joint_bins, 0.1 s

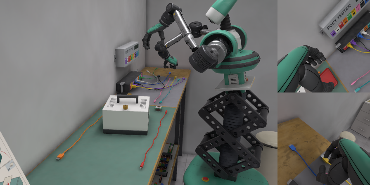R joints 113 25 -115 93 -83 114 36, 477 -196 74, 28 -36 -89, -79 -61 0, 9, tips 18 30 106, 18 65 107, 6 43 74, -10 40 66, -21 39 59. L joints -31 84 85 132 94 -96 36, 373 332 307, 0 0 -100, -100 0 0, 61, tips 15 -9 125, 21 -85 126, 4 -85 125, -12 -86 122, -27 -87 110. Torso joints 194. Base. Camera -232 1736 538, 42 -85 -30, -89 -45 1

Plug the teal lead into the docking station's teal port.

130 125 123 127 141 123 142 25 128 128 128 128 128 128 128 128 128 128 128 128 128 128 128 128 128 128 128 128 128 128 161 128 128 128 128 128 128 128 128 128 128 128 128 128 128 128 129 128 128 128
